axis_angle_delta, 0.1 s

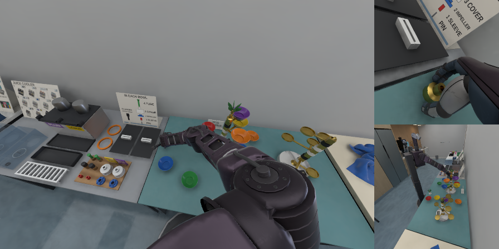R 584 -185 14, 0 0 -100, 97 -26 0, 43, tips 13 12 104, 19 67 105, 6 68 105, -8 34 56, -18 33 50. Base. Head -36 49. Camera 115 -47 760, 53 -38 -76, -58 -81 0

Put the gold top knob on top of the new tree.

position: 0.0 0.0 -0.1; rotation: -0.49 -0.87 -0.10 0.1; gripper: 4.4; thumb: 0.0 0.0 0.0; index: 0.0 0.0 0.0; middle: 0.0 0.0 0.0; ring: 0.0 0.0 -0.1; little: 0.0 0.0 0.0
base: 0.0 0.0 0.0
head: 0.1 0.0
